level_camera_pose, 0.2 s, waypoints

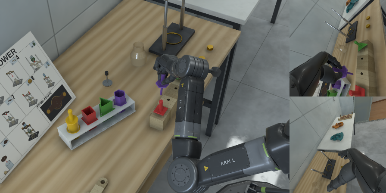R 337 599 1143, -74 62 25, 47 22 86, 96, tips 15 -12 123, 21 106 124, 4 106 125, -13 107 122, -28 104 102. L 71 880 930, -36 93 13, 17 20 -96, 5, tips 15 -35 124, 23 -56 125, 5 -54 125, -10 -41 57, -22 -41 52. Base. Camera 1800, 1 72 69, 100 -1 0
R584650536426562525547522586096t500500500i500500500m500500500r500500500l500500500 L518720482464593513517520404005t500500500i500500500m500500500r500500500l500500500 B500500500

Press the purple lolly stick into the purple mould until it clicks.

L503717482467593515507518402000t501487496i499507497m500505498r500498499l500499499
